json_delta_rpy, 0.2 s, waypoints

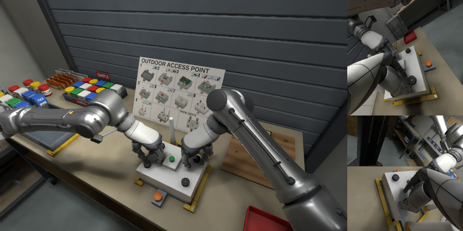R 586 -208 91, 1 0 -100, -51 86 0, 15, tips 15 29 134, 16 73 135, 7 47 80, -11 43 71. L 557 -60 91, -1 0 -100, -11 99 0, 14, tips 15 -29 134, 16 -73 135, 6 -47 80, -11 -44 71. Base. Camera 263 -270 573, 71 28 -64, 32 -95 -6

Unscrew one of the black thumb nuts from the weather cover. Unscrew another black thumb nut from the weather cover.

{"right": {"position": {"x": 28.6, "y": 16.1, "z": -0.3}, "rotation": {"roll": 0.0, "pitch": 0.3, "yaw": 0.1}, "grip": 0.13, "thumb": {"thumb_x": -0.3, "thumb_y": 0.2, "thumb_z": 0.0}, "index": {"index_x": 0.5, "index_y": -0.4, "index_z": 0.3}, "middle": {"middle_x": -0.1, "middle_y": 0.1, "middle_z": 0.1}, "ring": {"ring_x": 0.0, "ring_y": -0.1, "ring_z": 0.0}}, "left": {"position": {"x": -29.5, "y": -6.3, "z": 0.0}, "rotation": {"roll": -0.1, "pitch": -0.3, "yaw": 0.1}, "thumb": {"thumb_x": -0.2, "thumb_y": 0.2, "thumb_z": 0.0}, "index": {"index_x": -0.3, "index_y": 1.9, "index_z": 0.2}, "middle": {"middle_x": -0.1, "middle_y": -0.2, "middle_z": 0.2}, "ring": {"ring_x": 0.0, "ring_y": 0.0, "ring_z": 0.1}}, "base": {"forward": 0.1, "left": 0.0, "turn_left": 0.0}}
